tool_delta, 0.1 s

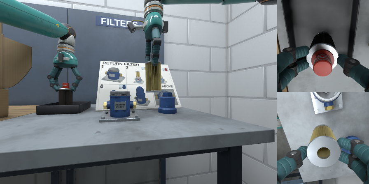R 48 -91 333, 0 100 0, -3 0 100, 41, tips 0 -29 145, 12 30 146, -12 28 146. L -309 -19 444, 0 100 0, 99 0 13, 41, tips 0 30 145, 12 -28 146, -12 -28 146. Base. Head -7 0. Camera 86, 0 0 100, 100 0 0

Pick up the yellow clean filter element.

R554507482500500536485t500516495i500487497m500488497 L500500507500499500485t500484495i500512497m500513497 B500500500 E500499
